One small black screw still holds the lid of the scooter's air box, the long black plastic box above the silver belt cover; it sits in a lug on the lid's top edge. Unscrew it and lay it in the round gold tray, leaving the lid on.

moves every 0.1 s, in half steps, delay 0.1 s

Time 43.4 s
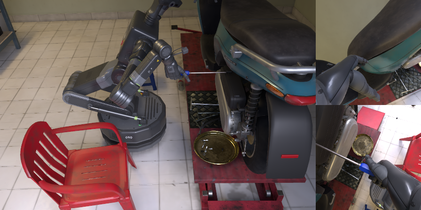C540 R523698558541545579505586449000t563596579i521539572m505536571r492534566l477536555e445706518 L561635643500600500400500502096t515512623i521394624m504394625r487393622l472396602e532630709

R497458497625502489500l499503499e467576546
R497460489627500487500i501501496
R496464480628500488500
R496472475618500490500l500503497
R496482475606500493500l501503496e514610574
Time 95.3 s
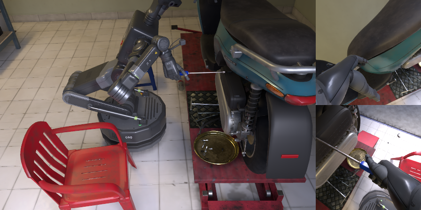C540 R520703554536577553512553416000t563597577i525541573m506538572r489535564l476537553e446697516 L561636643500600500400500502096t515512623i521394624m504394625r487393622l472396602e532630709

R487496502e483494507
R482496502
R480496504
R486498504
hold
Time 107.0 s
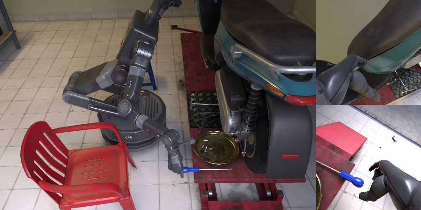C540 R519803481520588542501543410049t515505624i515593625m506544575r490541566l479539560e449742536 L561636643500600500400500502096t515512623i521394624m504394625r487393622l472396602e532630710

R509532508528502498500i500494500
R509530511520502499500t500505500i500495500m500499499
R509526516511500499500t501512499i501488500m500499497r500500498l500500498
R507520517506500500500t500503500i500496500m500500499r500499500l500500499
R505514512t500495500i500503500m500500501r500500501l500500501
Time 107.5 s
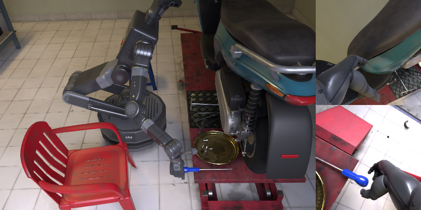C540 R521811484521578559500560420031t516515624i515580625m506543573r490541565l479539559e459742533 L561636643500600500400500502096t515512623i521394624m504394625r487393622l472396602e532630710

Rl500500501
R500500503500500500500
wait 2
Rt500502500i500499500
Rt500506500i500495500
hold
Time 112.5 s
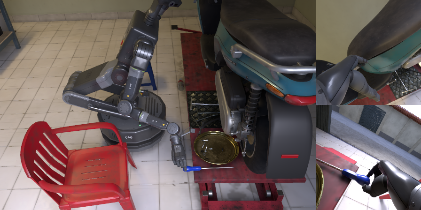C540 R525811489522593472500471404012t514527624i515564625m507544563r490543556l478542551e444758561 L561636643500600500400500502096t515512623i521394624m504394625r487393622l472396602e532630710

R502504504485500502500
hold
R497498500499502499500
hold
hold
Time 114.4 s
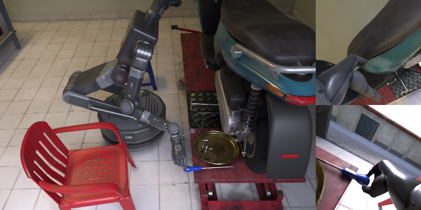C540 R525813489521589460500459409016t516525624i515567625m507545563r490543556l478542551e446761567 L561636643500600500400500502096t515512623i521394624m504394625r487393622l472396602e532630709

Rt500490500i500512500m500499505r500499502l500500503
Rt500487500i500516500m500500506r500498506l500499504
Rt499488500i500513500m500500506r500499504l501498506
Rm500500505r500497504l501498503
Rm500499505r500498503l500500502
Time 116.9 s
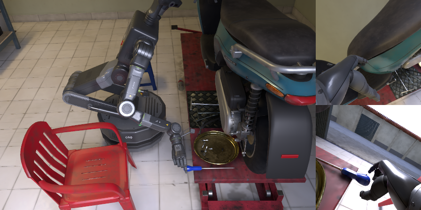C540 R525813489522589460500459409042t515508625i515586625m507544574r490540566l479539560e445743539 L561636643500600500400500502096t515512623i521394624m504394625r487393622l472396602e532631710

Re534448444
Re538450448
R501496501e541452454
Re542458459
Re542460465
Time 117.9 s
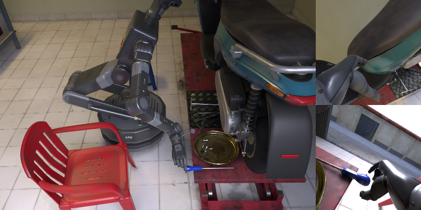C540 R525812489522589460500459409042t515508625i515586625m507544574r490540566l479539560e464722519 L561636643500600500400500502096t515512623i521394624m504394625r487393622l472396602e532630710

Re533478487
Re531480490
R499496501t500499500e529482491
R496482504t500505500i500494500e519474490
R492460515t500511500i500489500e506464487
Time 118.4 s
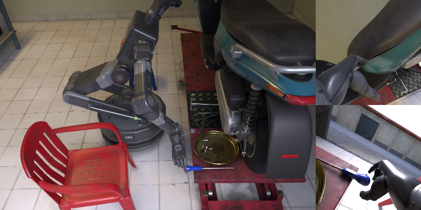C540 R525812489522589460500459409042t515508625i515585625m507544574r490540566l479539560e472717517 L561636643500600500400500502096t515512623i521394624m504394625r487393622l472396602e532630710

R497428527492492503500i500488500
R505404542479482505500t500510500i500488500
R518392549465472509500t500509500i500488500
R528394552455464511500t500509500i500494500
R537404549451460513500t500500499
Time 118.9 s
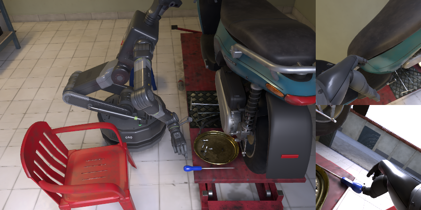C540 R526793497524583450513446417017t515523625i515567626m507544574r490540566l479539560e472707514 L561636643500600500400500502096t515512623i521394624m504394625r487393622l472396602e532630710

R539410546450458511500t501511497i502487496m500500499r500501498l500500499
R539412543448458510500t500503500i500498500m499500500r500501500l500500499
R539414543448458510500l500501500
R539414543447458512500t500500501i500501500m500500501r500500501l500500501
R538414542447458512500t501513497i502487496m500500498r500500498l500500498
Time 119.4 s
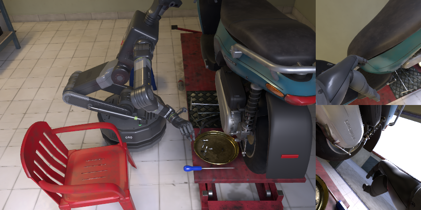C540 R536769509542557429542419460009t515529624i516562625m506544574r490541566l479539560e472703513 L561636643500600500400500502096t515512623i521394624m504394625r487393622l472396602e532630709

R538414542447458512500t500501500i500502500m500500501r500499500l500499500
R536414540450458511500i499506502m500500501
R538414539450458511500r500500501l500500501
R538414539448456513500
R538414539447456512500
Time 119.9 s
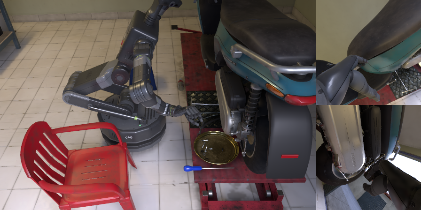C540 R545750518561532428553416507008t515530624i515563626m506544575r490540566l478539559e471695512 L561636643500600500400500502096t515512623i521394624m504394625r487393622l472396602e532630709

R538412539447456512500
R536412538450458511500e489418506
R537412536450458511500
R537412536450458511500
R537412536448456513500
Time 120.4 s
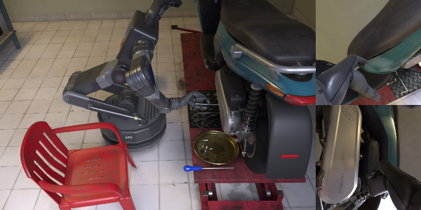C540 R554728528582509444547434559008t515530624i515563626m506544575r490540566l478539559e469675512 L561636643500600500400500502096t515512623i521394624m504394625r487393622l472396602e532630710

R537410536448456513500e482406529
R539410535448458513500
R537410533450458511500
R537410533451458513500
R534418531455462511500
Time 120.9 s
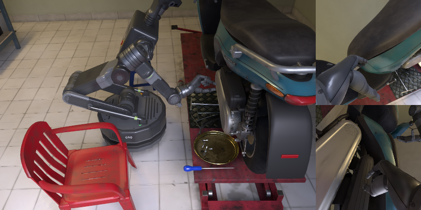C540 R563707538597498475524471593008t515530624i515563626m506544575r490540566l478539559e465652519 L561636643500600500400500502096t515512623i521394624m504394625r487393622l472396602e532630710

R530430527461468511500
R522448520471476506500
R515460513479482505500
R508472509487490502500
R503484505
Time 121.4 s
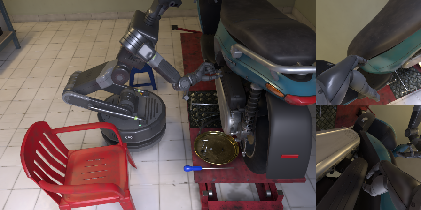C540 R569694544600500497503499600008t515530624i515563626m506544575r490540566l478539559e466638528 L561636643500600500400500502096t515512623i521394624m504394625r487393622l472396602e532630710

hold
hold
hold
R511498499
R523498499
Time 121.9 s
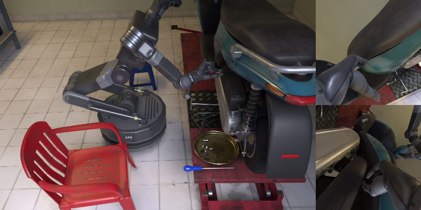C540 R570693544600500498502500600008t515530624i515563626m506544575r490540566l478539559e466636530 L561636643500600500400500502096t515512623i521394624m504394625r487393622l472396602e532630710

R525500499
R520498499
R513496501
R510498501
hold
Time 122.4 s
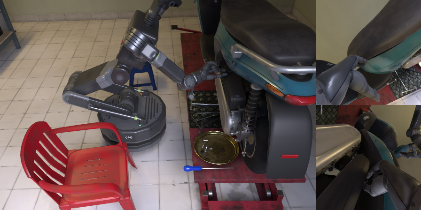C540 R575693544600500498502500600008t514530624i515563626m506544575r490540566l478539559e469638528 L561636643500600500400500502096t515512623i521394624m504394625r487393622l472396602e532630710

Ri500501500
R499498501
Rt502499500
hold
Rt501504500i500495500
hold
Rt501504500i501494500
Rt501505500i501493500
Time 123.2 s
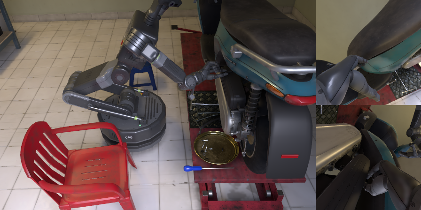C540 R576693544600500498502500600005t514532624i515561626m506544575r490540566l478539559e470639527 L561636643500600500400500502096t515512623i521394624m504394625r487393622l472396602e532630710

Ri501493500
Rt501505500i501492499
Rt501505500i501496499
Rt501502499i501493498
Rt501507497i502488496m500500498r500500499l501500499
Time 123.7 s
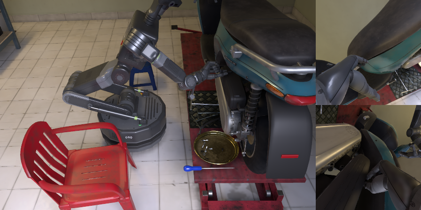C540 R576693544600500498502500600000t514536625i516557627m506544575r490540566l478539559e470639527 L561636643500600500400500502096t515512623i521394624m504394625r487393622l472396602e532630710

Rt502512496i503483495m500500497r500500497l501500497
Rt502513496i503483494m500500497
Rm500500497r500500497l501500497
Rt501509497i502487495m500500497r500500497l501501497
Rt502509497m500500497
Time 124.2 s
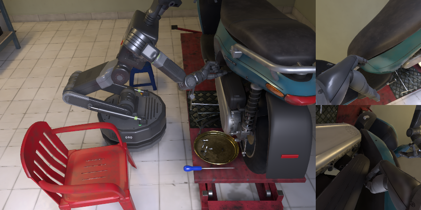C540 R576693544600500498502500600000t514541623i517551625m506544570r490540562l479539556e470639527 L561636643500600500400500502096t515512623i521394624m504394625r487393622l472396602e532630710

Rm500500497r500500497l500500498
Rt502509497m500500497l500500498
Rm500500497r500501497
Rt502510497m500500497l500501498
Rm500500497
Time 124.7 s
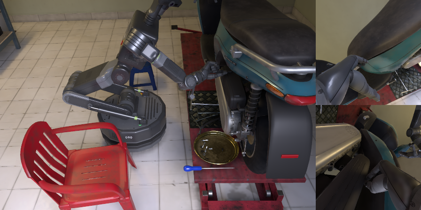C540 R576693544600500498502500600000t514541623i517551625m506544566r490541558l479540553e470639527 L561636643500600500400500502096t515512623i521394624m504394625r487393622l472396602e532630710

Ri503486495m500501498r499501499l500501499
R494498500l500501499
R487496499499500501500m500501499r500501499
R470504500t501511496r500501499
R453512501500500503500t501509497i498491496
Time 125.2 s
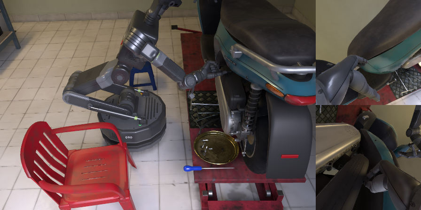C540 R575692544600499498502500600000t515541624i521549625m506545563r490542556l478541551e469638528 L561636643500600500400500502096t515512623i521394624m504394625r487393622l472396602e532630710

R441530501505506510500t501508498i497492497m500500501r500501500l500500501
R439548496508514518500i498493497m500499502r500500501
R447576490515524532500t501508498i499494498m500499503r500500502l501500502
R459600482519532541500t501506498i500498499m500499503r500499502l501499502
R470616476521536551500t501503499i500501500m500499504r500499504l501499503
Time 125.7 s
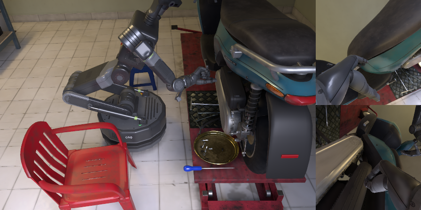C540 R562705541598515487514495599000t514539625i517549625m506544565r490542558l479541552e465635531 L561635643500600500400500502096t515512623i521394624m504394625r487393622l472396602e532630709

R474618475520534553500t501502499m500500505r500499504l500499504e540510488
R476620476520532553500t501503499m500500505r500499504l500499504e546518482
R478622480520530550500e545532473
R482624484522530547500i501500500e543548466
R485624484524530545500
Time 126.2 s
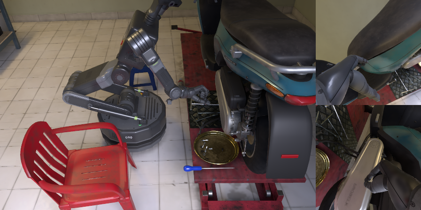C540 R556737534576557468543493590000t514538624i517549625m506544571r490541563l479539557e473638528 L561636643500600500400500502096t515512623i521394624m504394625r487393622l472396602e532630710

R488624487528530544500
R491626489529530542500
R494626495532532539500t501504499
R496626496535534536500m500500499e499622456
R499620499537536533500
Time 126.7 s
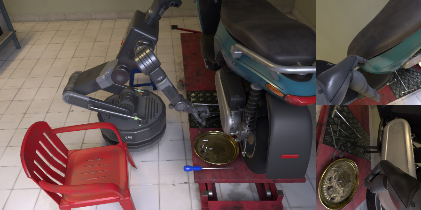C540 R553769531540586470567495574000t514538624i518549625m506544572r490541563l479539557e481658518 L561636643500600500400500502096t515512623i521394624m504394625r487393622l472396602e532630710

R498616496534536531500
R501602499533534526500
R500594500533532524500t501503499e446662503
R502578504528526520500
R503564505524522516500
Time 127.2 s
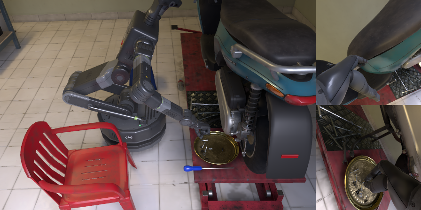C540 R552797531510599489586497551000t514538624i518549625m506544571r490541563l479539557e472693512 L561635643500600500400500502096t515512623i521394624m504394625r487393622l472396602e532630710

R500548503516518512500
R499534501512514508500t501504499l500500499
R500518500506508505500r500500499
hold
R500498500t501503499
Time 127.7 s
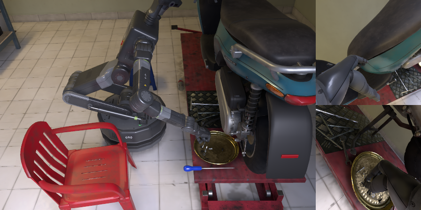C540 R552807532500600500591500540000t514538624i518549625m506544571r490541563l478539557e470710515 L561636643500600500400500502096t515512623i521394624m504394625r487393622l472396602e532630710

hold
hold
Rm500500499
hold
Rl501500499
hold
Rm500500499r500501499
hold
hold
hold
hold
hold
Ri500501500
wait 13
Rt500502499
hold
Rt500503498
R500500500
R501508499l500501499
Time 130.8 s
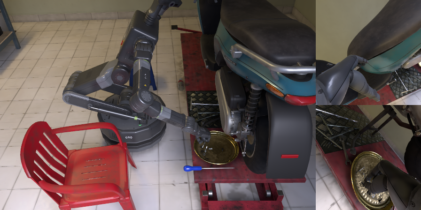C540 R552807532500600500591500540000t514538624i518549625m506544569r490541561l479539556e470711515 L561636643500600500400500502096t515512623i521394624m504394625r487393622l472396602e532630710

R503516497m500500499r500500499
R501520499
R501518499
R500514500
R500508500
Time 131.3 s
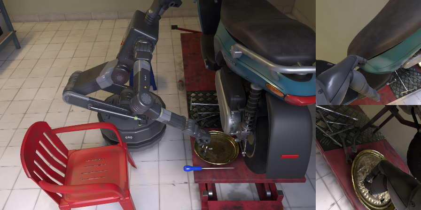C540 R553811532500600500591500540000t514538623i518549625m506544568r490541561l479540555e470715516 L561636643500600500400500502096t515512623i521394624m504394625r487393622l472396602e532630710

hold
R499498501
Ri501499499
Ri501502500
Ri500502500
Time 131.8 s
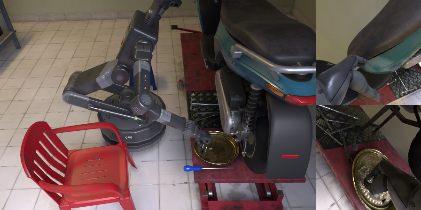C540 R553812532500600500591500540000t514538623i518548625m506544568r490541561l479540555e470717517 L561636643500600500400500502096t515512623i521394624m504394625r487393622l472396602e532630710

hold
hold
R500498500
hold
R500500500
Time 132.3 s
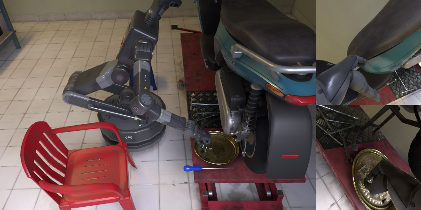C540 R553812532500600500591500540000t514537623i519548625m506544568r490541561l479540555e470717517 L561636643500600500400500502096t515512623i521394624m504394625r487393622l472396602e532630710

hold
hold
R499498501500494500500t501503499
R497500503500488500500i500503500
R496500504500478500500i500503500
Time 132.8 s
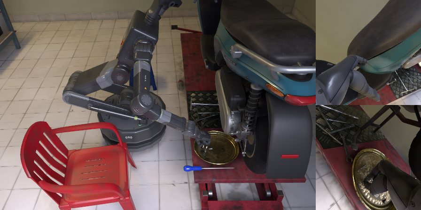C540 R553813532500600500591500541000t514537623i519548625m506544568r490541561l479540555e470718517 L561636643500600500400500502096t515512623i521394624m504394625r487393622l472396602e532630710

R495500503500472500500t501505499i500501500
R493500502500466500500t501508498i500498498m500500499r499500499
R495500503500462500500t501507499i500498499l500500499
R493500502500460500500t501507499i500495498m500500498r500501498
R494500500500460500500t502508498i501494497l500500499
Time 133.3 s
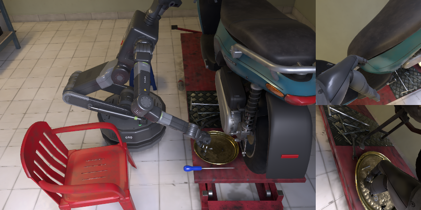C540 R552813532500600500579500562000t514538623i518548625m506544567r490541560l479540554e470722519 L561636643500600500400500502096t515512623i521394624m504394625r487393622l472396602e532630710

R493498499500460500500t502509498m500501499
R494498500500460500500i500494498
R493500499500460500500t502511497i500493497
R493500499500460500500t502510498i500494498
R493498499500460500500
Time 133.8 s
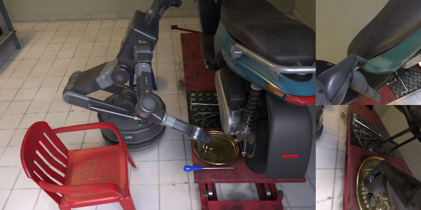C540 R551813532500600500554500584000t513538624i518547624m506545566r490542559l478540553e475727522 L561636643500600500400500502096t515512623i521394624m504394625r487393622l472396602e532630710

R493498499499460501500t503507499i499499500m500499502r500499501l501500501
R494500497499462501500t502504499i498500500m500499503r500499503l501499502
R496500499500466500500t502502499i498501500m500499505r500499504l500499503
R496500499500476500500t503509497i501492497l500499503
Rt503514496i502486495m500500499r500500499l500501499
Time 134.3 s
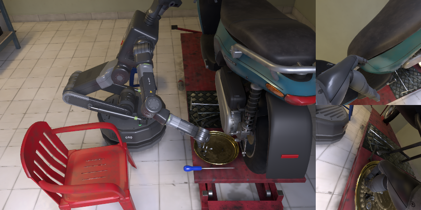C540 R550813531500600500524500597000t513541624i517551625m506543569r490541561l479540556e482729524 L561636643500600500400500502096t515512623i521394624m504394625r487393622l472396602e532630710

Rt502508498i501493498m500500497r500500497l501501498
Rt502502500i501500500r500500498
Rt503502499m500500501r500500502l500500501
Rt503504499i501496499r500500502
R499496501t503508497i501491497r499500501
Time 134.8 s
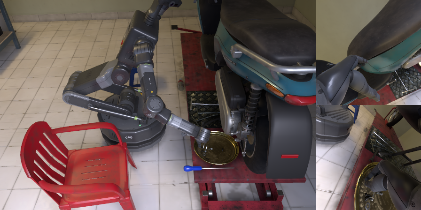C540 R549813531500600500519500598000t513541624i517552626m506543568r490541561l479540555e483730524 L561636643500600500400500502096t515512623i521394624m504394625r487393622l472396602e532630710

R499492501t503513495i502486494m500501498r499501498l500500498
R500486500500506500500t503511496i502489495m500500497r500500497
R500478500500514500500t503512496i501488495m500500497r500501497l501501498
R500474500500524500500t503513496i500487495m500500497r500501497l501501498
R500472497500532500500m500500497l500501498
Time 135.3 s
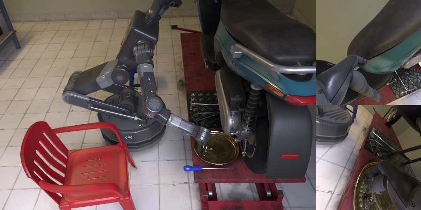C540 R550812531500600500523500597000t513542624i519550625m506544567r490541559l478540554e482728523 L561636643500600500400500502096t515512623i521394624m504394625r487393622l472396602e532630710

R501474496500538500500m500501497r500501498l500500498
R501478496500542500500t503503499i499497499m500501500r500500499l500500499
R503482497499542499500t502500500i498501500m500500504r500499503l501499503
R503486497499540499500m500499507r500498505l501498505
R501488499500532500500t502503499i500498499r500499505
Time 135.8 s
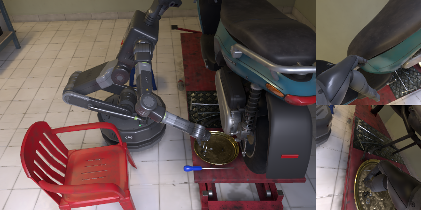C540 R550807530500600500551500586000t513540624i518550625m506544565r490542558l478541552e474721519 L561636643500600500400500502096t515512623i521394624m504394625r487393622l472396602e532630710

R499492499500518500500t502502499i500499500m500500504r500499504l500499503
Rt502501499i500502500m500500503l500500502
Rt502502499i500501500r500500502l500500502
Rt502504499i500499500l500500501
Rm500500499r500501500
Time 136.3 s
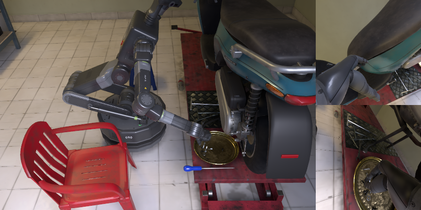C540 R550806530500600500563500577000t513538624i518549625m506543573r490540564l479539558e472718517 L561636643500600500400500502096t515512623i521394624m504394625r487393622l472396602e532630710

Rt502503499i500502500r500500499l500500499
Rt502492502i499514503
Rt500475503i498530503m500500501r500499500l501500500
Rt501462502i498547499m500500502r500500502
Rt501460498i500534497m500500502l500500502
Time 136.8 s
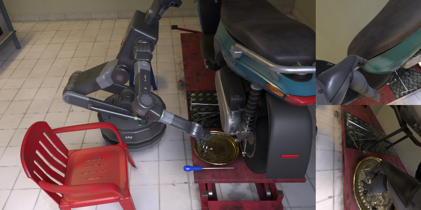C540 R550806530500600500563500577019t514524627i516572629m506543572r490540564l479539558e472718517 L561636643500600500400500502096t515512623i521394624m504394625r487393622l472396602e532630710

Rt501473496i500527494r500500502
Rt500484496m500500501l500500501
Rt500493498i499506498
Ri500501500
hold
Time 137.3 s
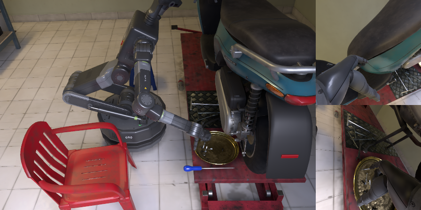C540 R550806530500600500563500577072t515488623i515607623m506543574r490540566l479539559e472718517 L561636643500600500400500502096t515512623i521394624m504394625r487393622l472396602e532630710

hold
R499498501t500506502i500495502
Rt500511502i499489502
R500500500500502500500t500511501i500489501
Rt500511499i500488497
R499500501500502500500t500508495i500490491
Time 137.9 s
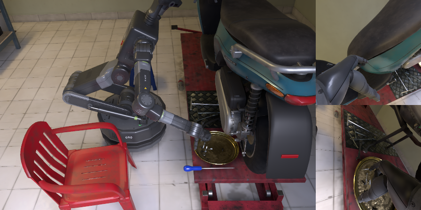C540 R550806530500600500563500577057t515498625i515595626m506543574r490540566l479539560e472718517 L561636643500600500400500502096t515512623i521394624m504394625r487393622l472396602e532630710

R499498501500502500500t500510490i500488484
R499500501t501512484i501489486
R501500501499504499500t501510487i502490492
Rt501511492i502490498
R499500501500504500500t501510497i501490499
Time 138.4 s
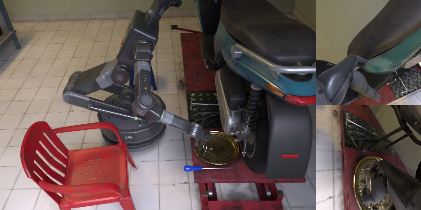C540 R551807530500600500565500576029t516515609i516576608m506543574r490540566l479539560e472719518 L561636643500600500400500502096t515512623i521394624m504394625r487393622l472396602e532630710

R499502501500504500500t501511499i501489500
R499502501500504500500t501508500i501495500
R500502503500504500500t500505500i500496500
R501502501500504500500t500505500i500498500
R501504501500504500500t499496499i500496499m500500499r500500499
